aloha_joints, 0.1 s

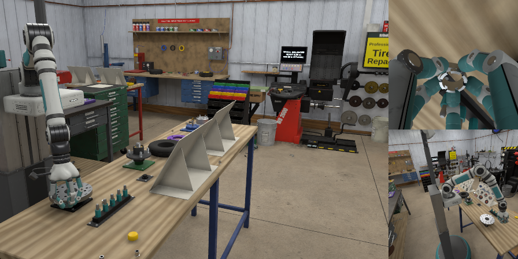R joints 35 56 95 0 17 -121, 553 -343 90, 17 -12 -98, 7 99 -11, 28, tips 0 -22 146, 23 -8 146, 13 18 147, -12 17 146, -20 -6 146. Torso joints 936. Base. Camera 1400 -1144 670, -38 88 -27, 92 40 1
[0.608, 0.972, 1.655, 0.001, 0.302, -2.116, 0.18, 0.000, -0.022, 0.146, 0.023, -0.008, 0.146, 0.013, 0.018, 0.147, -0.012, 0.017, 0.146, -0.020, -0.006, 0.146, 0.936, 0.000, 0.000, 0.000]

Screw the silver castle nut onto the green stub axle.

[0.559, 0.843, 1.875, 0.040, 0.074, -2.162, 0.08, 0.000, -0.010, 0.140, 0.005, -0.001, 0.137, 0.002, 0.002, 0.136, -0.002, 0.003, 0.137, -0.003, -0.001, 0.137, 0.936, 0.000, 0.000, 0.000]
